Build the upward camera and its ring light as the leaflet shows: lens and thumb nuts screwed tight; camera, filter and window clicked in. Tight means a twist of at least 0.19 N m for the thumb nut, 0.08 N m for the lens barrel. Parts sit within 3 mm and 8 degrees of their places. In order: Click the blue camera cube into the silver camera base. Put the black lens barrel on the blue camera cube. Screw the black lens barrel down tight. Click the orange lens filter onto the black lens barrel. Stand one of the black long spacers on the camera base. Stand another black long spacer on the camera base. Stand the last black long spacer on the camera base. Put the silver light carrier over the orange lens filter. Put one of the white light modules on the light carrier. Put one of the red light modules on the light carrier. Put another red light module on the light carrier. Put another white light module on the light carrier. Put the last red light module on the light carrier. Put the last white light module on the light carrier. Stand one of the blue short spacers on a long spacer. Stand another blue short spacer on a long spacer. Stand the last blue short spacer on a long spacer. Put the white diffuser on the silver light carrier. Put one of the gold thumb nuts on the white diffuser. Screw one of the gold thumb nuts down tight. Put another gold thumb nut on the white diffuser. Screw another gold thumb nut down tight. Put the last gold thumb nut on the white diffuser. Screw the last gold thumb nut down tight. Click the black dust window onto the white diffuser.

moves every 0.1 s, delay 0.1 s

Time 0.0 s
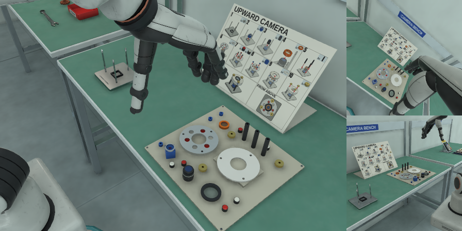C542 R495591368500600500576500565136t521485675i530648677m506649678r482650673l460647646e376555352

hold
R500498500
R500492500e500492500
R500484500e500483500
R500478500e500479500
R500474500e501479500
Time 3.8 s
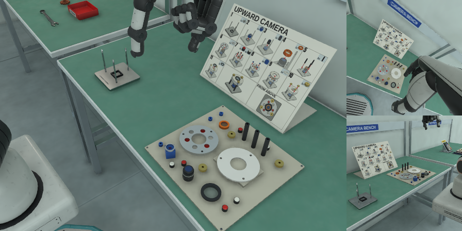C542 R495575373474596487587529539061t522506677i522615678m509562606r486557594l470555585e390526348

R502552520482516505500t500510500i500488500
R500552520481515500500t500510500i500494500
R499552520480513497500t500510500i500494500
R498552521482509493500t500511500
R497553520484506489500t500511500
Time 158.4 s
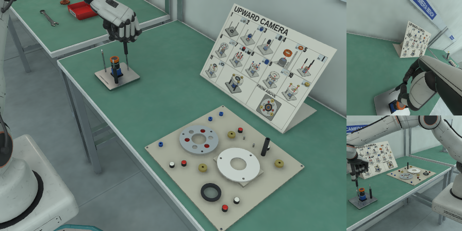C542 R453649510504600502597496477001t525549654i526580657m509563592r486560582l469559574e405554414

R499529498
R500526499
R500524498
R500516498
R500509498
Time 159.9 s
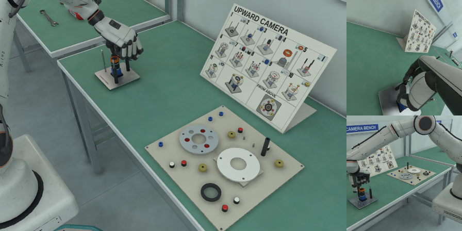C542 R453664509504600503597496477004t526547655i526582657m509563592r486560581l469559574e405558417

R500465499t499496500m500499507r500498506l501498505
R501460498t499498500m500499510r500499505l500499505
R503465495m500500508r500500505l500501504
R512474488499497500500i500501499m500499505r500501504l500500502
R521488479499494500500m499500503r500500503l500500502
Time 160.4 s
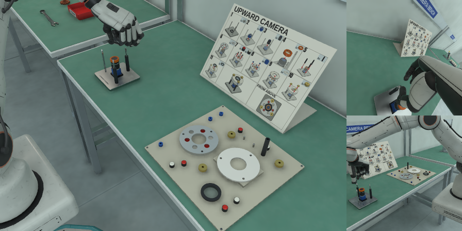C542 R454646508504600503597496478011t525543655i525589657m509562602r486559588l469558580e405551411

R530497470500492501500m499500502r500500503l500500502
R535500464501491501500m500501502r500499502l501500502
R537501462500491500500r500499502
R538502461500491499500l501499501
R539502461500490499500r500499501
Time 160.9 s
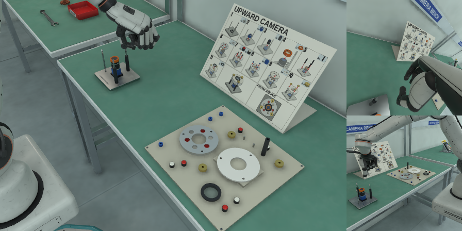C542 R471646491503600503600497494011t525543655i525590656m509562605r486558593l469557583e411539395

R540502460500490500500r500499501l500499501
R539501460500491500500
R538502461500491499500l501499501
R539502461500490499500
R540502460501490499500
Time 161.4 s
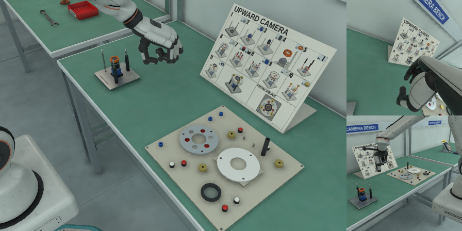C542 R493648470502600503599497514011t525543655i525590656m509562605r486557594l470556584e416533380

R539501461501491499500
R539502460500491499500
R539502461500491499500
R539502461500491500500
R533501466500492500500
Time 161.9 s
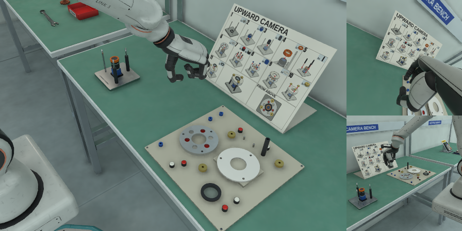C542 R514650449501600504595498532011t525543655i525590656m509562605r486557594l470555584e421532371

R527501473500494499500
R524501476500494499500
R524501475500494499500
R522501476500495499500
R521501477500495499500
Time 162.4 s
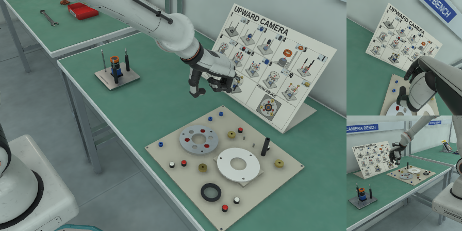C542 R529651435501600504590497544011t525543655i525590656m509562605r486557594l470555584e428533368

R522501477500494500500
R523501476501494500500
R524501476501494499500
R525502474500493499500
R531502468500492500500
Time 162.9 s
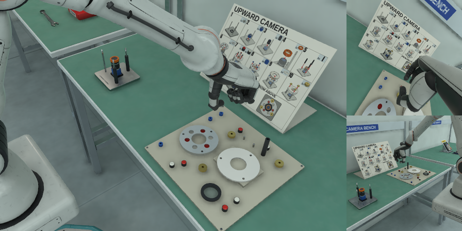C542 R542652422501600505584497554011t525543655i525590656m509562605r486557594l470555584e436536365

R535503463500491500500
R538503460500490499500
R537503462501490499500
R531504469501492500500
R524507475500494500500
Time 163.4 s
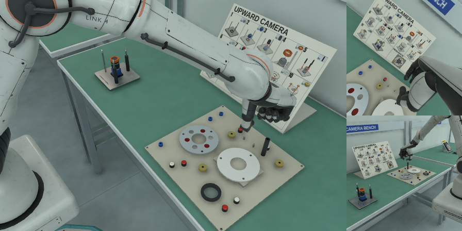C542 R561654403500600505573497568011t525543655i525590656m509562605r486557594l470555584e452545358

R514512484500496499500
R505515493500499499500
R501509498
hold
hold
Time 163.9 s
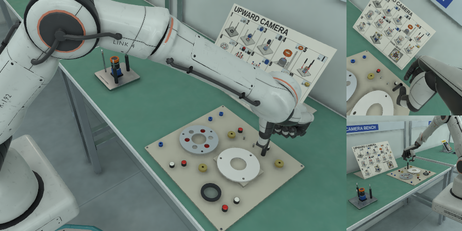C542 R567660397499600505570497572011t525543655i525590656m509562605r486557594l470555584e458550357

R498499500
hold
hold
R498499501
hold
R498499501
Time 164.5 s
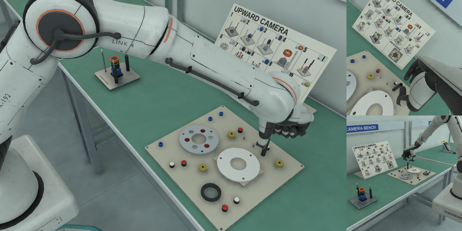C542 R567660398500600505570497572011t525543655i525590656m509562605r486557594l470555584e457549357

hold
hold
hold
R499508499
R499517499
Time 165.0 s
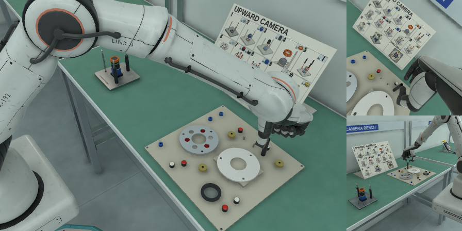C542 R566661398500600505570497572011t525543655i525590656m509562605r486557594l470555584e458550357

R499518500
R499512500
R498505500
hold
R499499500
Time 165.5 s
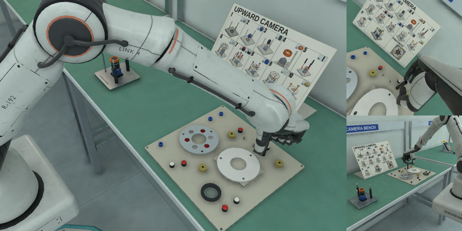C542 R566667398500600505570497572011t525543655i525590656m509562605r486557594l470555584e460552357

hold
Rt499503500i500498500
Rt499505500i500495500
hold
Rt500503500i500495500
Rt500502500i500495500
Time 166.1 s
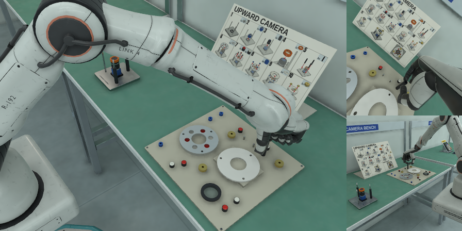C542 R566667398500600505570497572004t524548655i525585657m509562605r486557594l470555584e460552357

Rt500502500i500495500
Rt500503500i500495500
Rt500499499i500499499
Rt501502498i501498498m500500498r500500498l500500499
Rt501503498i501497498m500499495r500500496l501500496
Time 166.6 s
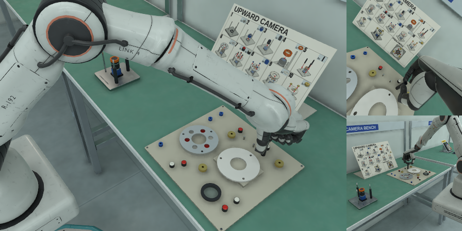C542 R566667398500600505570497572001t524549654i526581656m509562605r486557593l470555584e460552357

Rr500500496
Ri500497499m500500495r500500496l501501496
Rt500503499m500500495r500500496l501501496
Rm500500496r500501496
Rm500500496r500501496l500501497
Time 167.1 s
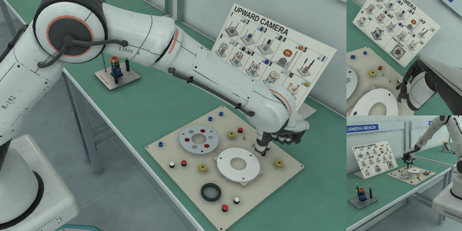C542 R566667398500600505570497572000t524550654i526581656m509561597r486557586l470557578e460552357

R499498499
R499492499m500501497r499501497l500501498
R499485500
R498479502
R494477504t501504499m500501499r500502499l500501499
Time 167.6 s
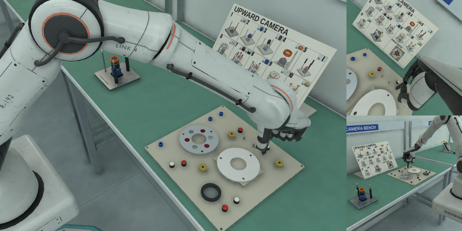C542 R566662398500600505570497572001t524550654i526581656m509563593r486558583l469558575e458550357

R485481511
R475487519
R466491527
R460491532
R457491534
